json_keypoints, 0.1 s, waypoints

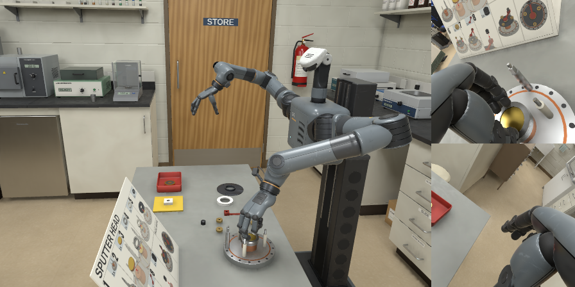R 520 -273 291, 0 -1 -100, 100 0 0, 96, tips 17 -13 122, 29 106 123, 6 107 125, -18 107 121. L 426 468 80, 1 -1 -100, -76 -65 0, 30, tips 17 -23 124, 26 -69 125, 6 -70 125, -13 -40 66. Base. Camera 635 1343 681, -10 -94 -33, -99 10 2
{"right": {"points": [519.8, -272.0, 410.6, 462.4, -272.9, 290.4, 578.4, -272.8, 290.9], "thumb": [16.8, -12.7, 121.9], "index": [29.1, 106.0, 123.5], "middle": [5.6, 107.0, 124.6], "ring": [-18.0, 106.8, 121.1]}, "left": {"points": [424.7, 469.7, 200.4, 407.0, 451.6, 80.4, 445.4, 484.2, 80.4], "thumb": [16.6, -23.1, 123.6], "index": [25.6, -69.5, 124.7], "middle": [5.6, -70.4, 124.8], "ring": [-13.1, -39.9, 66.3]}, "base": [0.0, 0.0, 0.000]}

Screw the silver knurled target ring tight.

{"right": {"points": [520.7, -272.0, 410.6, 462.7, -272.0, 290.6, 578.7, -272.0, 290.6]}, "left": {"points": [425.5, 471.1, 199.2, 415.9, 446.4, 79.4, 437.4, 493.2, 79.0], "thumb": [15.9, -23.6, 123.8], "index": [25.8, -69.7, 124.5], "middle": [5.6, -70.1, 125.0]}}
